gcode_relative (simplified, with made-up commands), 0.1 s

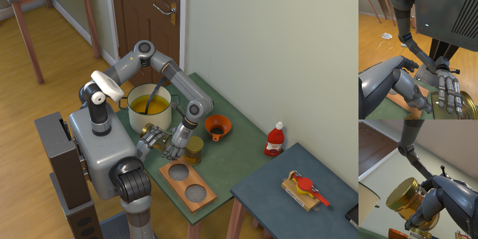R 309 112 174, 94 30 -17, 19 -5 98, 88, tips 17 -8 123, 28 98 126, 6 94 126, -17 99 121. L 319 -3 259, -19 51 -84, 61 73 30, 96, tips 17 13 122, 29 -107 123, 6 -107 125, -18 -107 121. Base. Camera -177 -966 1644, 32 57 -75, 88 -48 1

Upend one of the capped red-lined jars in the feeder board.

T1 G91 G1 X-1.2 Y-3.1 Z1.0 A-3.2 B-2.7 C-0.1 S72.3
T1 M100 (index) 1.0 0.3 -0.4
T1 M100 (middle) 0.0 0.9 0.2
T2 G91 G1 X0.0 Y0.0 Z0.0 A0.0 B0.0 C0.0 S95.5
